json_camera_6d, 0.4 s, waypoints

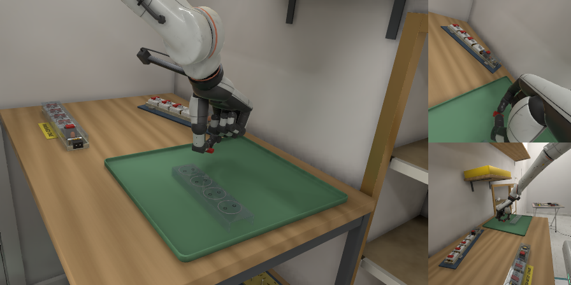R -13 18 805, -10 92 37, 49 -28 82, 0, tips 24 52 155, 26 80 157, 9 64 89, -15 61 79, -31 59 72. Camera 365, 8 -92 -38
{"arm": {"position": [-0.013, 0.018, 0.805], "rotation": [-0.864, -0.271, 0.425, 0.493, -0.279, 0.824], "gripper": 0.000, "thumb": [0.024, 0.052, 0.155], "index": [0.026, 0.080, 0.157], "middle": [0.009, 0.064, 0.089], "ring": [-0.015, 0.061, 0.079], "little": [-0.031, 0.059, 0.072]}}

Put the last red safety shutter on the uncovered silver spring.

{"arm": {"position": [-0.017, 0.023, 0.839], "rotation": [-0.812, -0.286, 0.509, 0.578, -0.268, 0.771], "gripper": 0.000, "thumb": [0.025, 0.058, 0.152], "index": [0.027, 0.074, 0.154], "middle": [0.009, 0.063, 0.089], "ring": [-0.015, 0.061, 0.079], "little": [-0.030, 0.059, 0.072]}}
